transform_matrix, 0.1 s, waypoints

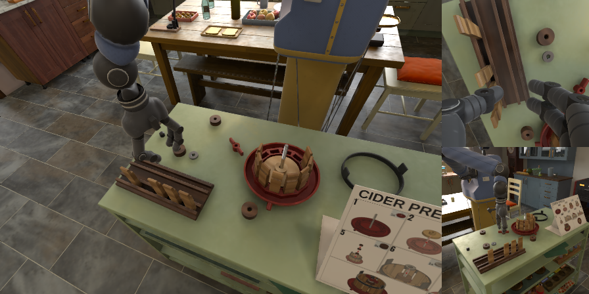R 888 -286 192, -6 3 -100, -96 28 6, 36, tips 0 -30 176, 15 28 178, -15 28 178. Camera 1145 64 652, -55 -34 -77, -43 90 -9
matrix: -0.278 -0.959 -0.059 0.888 -0.960 0.277 0.026 -0.286 -0.009 0.064 -0.998 0.192; gripper: 0.036; thumb: 0.000 -0.030 0.176; index: 0.015 0.028 0.178; middle: -0.015 0.028 0.178

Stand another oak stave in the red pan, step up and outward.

matrix: -0.184 -0.981 -0.058 0.915 -0.983 0.184 0.010 -0.334 0.001 0.059 -0.998 0.188; middle: -0.015 0.029 0.178
